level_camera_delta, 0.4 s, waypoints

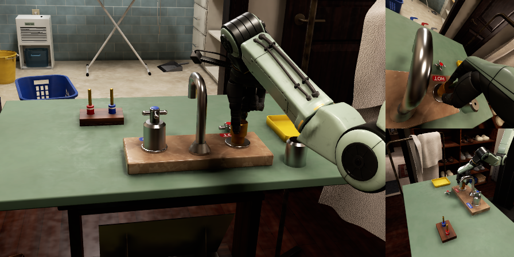R 129 390 982, 0 100 0, 34 0 94, 19, tips 19 30 148, 20 83 150, 8 53 83, -13 48 74. Base. Camera 1278, 2 39 92, 100 -4 0

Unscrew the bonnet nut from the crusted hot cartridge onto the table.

R500500500500433500485t502525493i504475492m500501494r500502495
